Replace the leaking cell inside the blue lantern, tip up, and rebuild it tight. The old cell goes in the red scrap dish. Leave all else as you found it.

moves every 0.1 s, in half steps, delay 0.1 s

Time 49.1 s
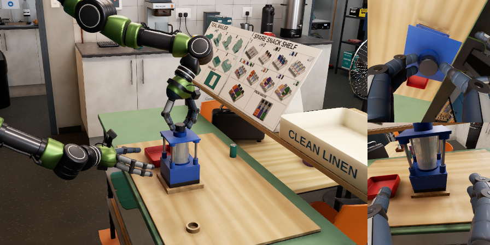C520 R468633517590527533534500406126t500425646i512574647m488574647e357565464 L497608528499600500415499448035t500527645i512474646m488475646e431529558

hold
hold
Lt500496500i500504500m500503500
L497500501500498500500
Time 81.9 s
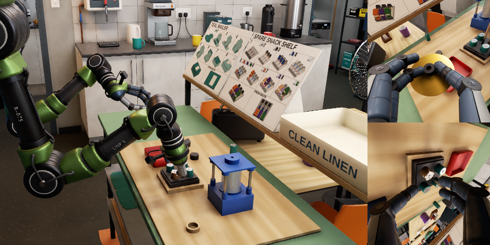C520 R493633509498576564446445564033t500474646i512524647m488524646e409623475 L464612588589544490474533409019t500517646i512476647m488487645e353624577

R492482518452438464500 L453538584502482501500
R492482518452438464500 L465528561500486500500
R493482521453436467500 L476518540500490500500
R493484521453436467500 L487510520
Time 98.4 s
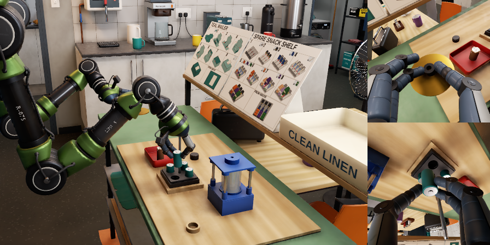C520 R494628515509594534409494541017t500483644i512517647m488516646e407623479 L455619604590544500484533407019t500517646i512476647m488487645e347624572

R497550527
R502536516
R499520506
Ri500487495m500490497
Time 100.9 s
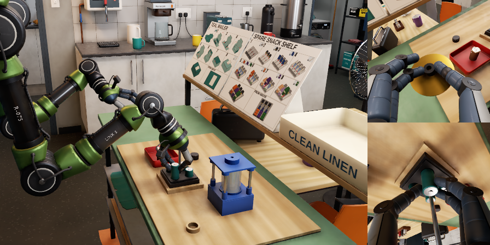C520 R494640520504594533409490541017t500483644i512517647m488516646e404624479 L456619604590544500484533407019t500517646i512476647m488487645e347624572

R498512499
R498512499
R498512499t500512496i500486494
R498512499
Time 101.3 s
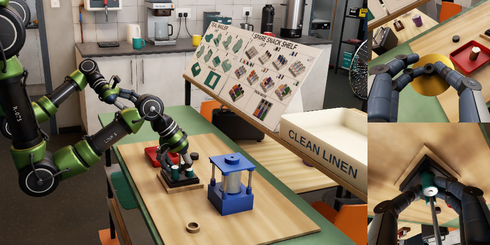C520 R494642520505594533409490540017t500483644i512517647m488516646e402624478 L456619604590544500484533407019t500517646i512476647m488487645e347624572

R498512499
R498512499
R498514499
R498512499
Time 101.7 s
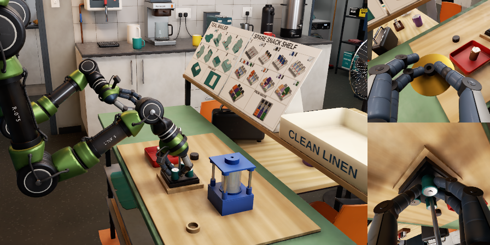C520 R494645520504594533409490540017t500482645i512517646m488516646e402624478 L456619604590544500484533407019t500517646i512476647m488487645e347624572

hold
hold
hold
Rt500508497i500492497m500494498 L504496491500502500500
R499498497t500501500i500499500m500499500 L510492476
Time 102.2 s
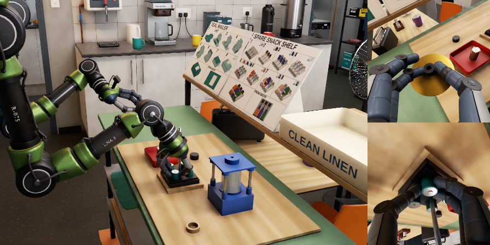C520 R494646520505594533409490540017t500482645i512516646m488516646e401624478 L456619604590544500484533407019t500517646i512476647m488487645e347624572

R499492497t500499500i500501500m500501500 L523486451500506500500
R499482497t500498500i500502500m500502500 L535478428501510498500
R498466499t500497500i500503500m500503500 L546472409501512498500
R497452497502500501500t500494500i500506500m500508500 L552468396500514500500
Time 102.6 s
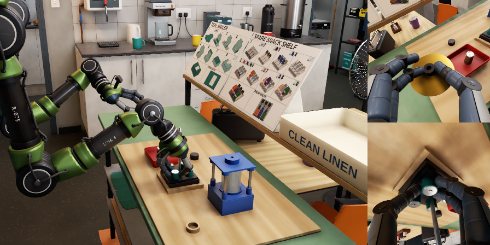C520 R494645520505594533409490541021t500480645i512519647m488517647e401624478 L459617597590544497481534408019t500517646i512476647m488487645e347624573

R487446475505504504500t500485500i500514500m500515500 L554466390500516500500
R477448453509510508500t500479500i500521500m500522500 L555466389500516500500
R475468448523524518500t500474500i500526500m500526500 L556466387499516497500
R479488458536538528500t500473500i500527500m500527500 L554466384499516497500
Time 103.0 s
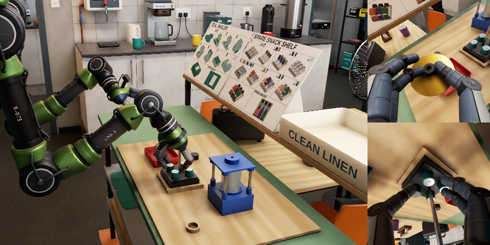C520 R492637516504593535410487542048t500466645i512532647m488532647e403624478 L469612579589544490473534410019t500517646i512476647m488487645e353624577

R485504469546548535500t500473500i500527500m500527500 L556466387498516499500
R490508478549554539500t500483499m500518499 L556466387500516500500
R492508479551556539500t500491499i500510499 L557466388500516500500
R493506482551556539500 L556466387500516500500
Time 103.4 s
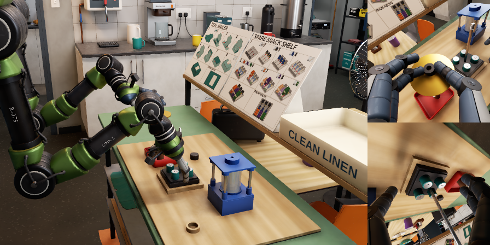C520 R489636511499583556428460557112t500434646i512564647m488564647e402624476 L479606560588544482466534412019t500517646i512476647m488487645e364624579

R494504480551558539500 L555466389498516499500
R494500480548558540500m500501500 L554468390499516497500
R495498481548558540500 L548482399499516497500
R498498480549556539500 L543496412500514500500
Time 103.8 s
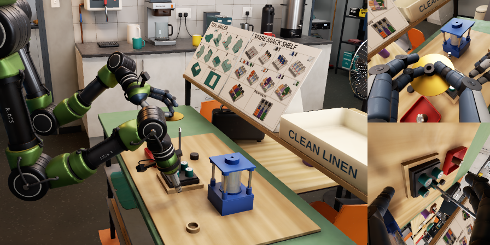C520 R489636508505563578462429560118t500432645i512567647m488566647e400624474 L489601541586544474458534416019t500517646i512476647m488487645e379621576

R502498479549556539500 L527514442
R503498477548558540500 L513522471
R506496476548558540500 L502518490
R508496477548558540500
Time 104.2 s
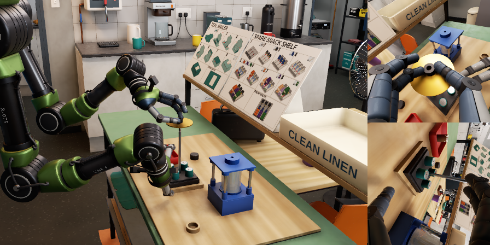C520 R490636505521542588499410543118t500432645i512567647m488567647e396624473 L495602529585544470453534418019t500517646i512476647m488487645e385619572

R512498477550556541500
R516500474550556541500 L497500501
R518502473550554541500
R521504472550554541500
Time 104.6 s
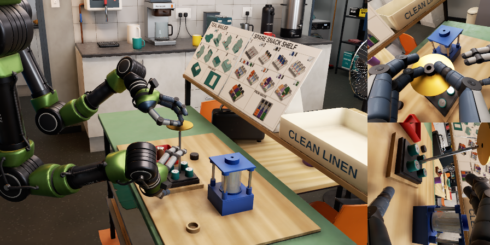C520 R492635500544524587532406510118t500432645i512567647m488567647e392624474 L496604528585544469453534419019t500517646i512476647m488487645e385619572

R523506473550554541500
R525510474551554544500
R526514474553552545500
R531516474553552545500
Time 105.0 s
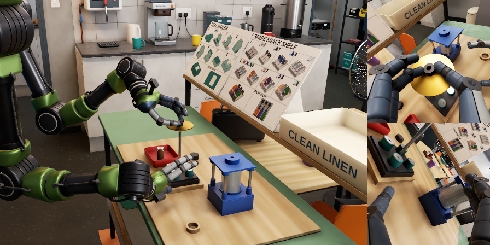C520 R497636495565514574551420470118t500432645i512567647m488567647e388624475 L496604528585544469453534419019t500517646i512476647m488487645e385619572

R534522476553550545500
R537524479553550545500
R538530482552548546500
R540534487552546546500
